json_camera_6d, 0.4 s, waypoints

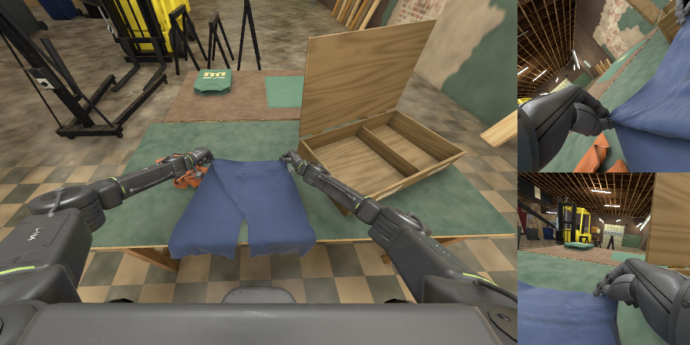R 102 -57 799, -60 16 78, 11 -95 28, 0, tips 14 49 101, 20 38 104, 4 31 100, -8 36 47, -18 35 43. L -222 -59 800, 18 25 95, -39 91 -17, 0, tips 14 -34 104, 18 -44 106, 3 -42 107, -10 -38 102, -23 -39 92. Base. Head 0 52. Camera 683, 0 -61 -79
{"right": {"position": [0.102, -0.057, 0.799], "rotation": [-0.793, -0.257, -0.552, 0.113, -0.953, 0.282], "gripper": 0.000, "thumb": [0.014, 0.049, 0.101], "index": [0.020, 0.038, 0.104], "middle": [0.004, 0.031, 0.100], "ring": [-0.008, 0.036, 0.047], "little": [-0.018, 0.035, 0.043]}, "left": {"position": [-0.222, -0.059, 0.800], "rotation": [0.903, 0.340, -0.263, -0.390, 0.906, -0.167], "gripper": 0.000, "thumb": [0.014, -0.034, 0.104], "index": [0.018, -0.044, 0.106], "middle": [0.003, -0.042, 0.107], "ring": [-0.010, -0.038, 0.102], "little": [-0.023, -0.039, 0.092]}, "base": [0.000, 0.000, 0.000], "head": [0.001, 0.906]}

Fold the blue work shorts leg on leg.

{"right": {"position": [0.102, -0.057, 0.800], "rotation": [-0.793, -0.257, -0.552, 0.112, -0.953, 0.283], "gripper": 0.000, "thumb": [0.020, 0.081, 0.074], "index": [0.012, 0.018, 0.092], "middle": [0.002, 0.019, 0.090], "ring": [-0.008, 0.036, 0.047], "little": [-0.018, 0.034, 0.043]}, "left": {"position": [-0.222, -0.059, 0.800], "rotation": [0.903, 0.340, -0.263, -0.390, 0.906, -0.167], "gripper": 0.000, "thumb": [0.021, -0.079, 0.070], "index": [0.015, -0.016, 0.090], "middle": [0.005, -0.025, 0.096], "ring": [-0.010, -0.038, 0.102], "little": [-0.023, -0.040, 0.092]}, "base": [0.007, 0.000, 0.000], "head": [0.002, 0.906]}
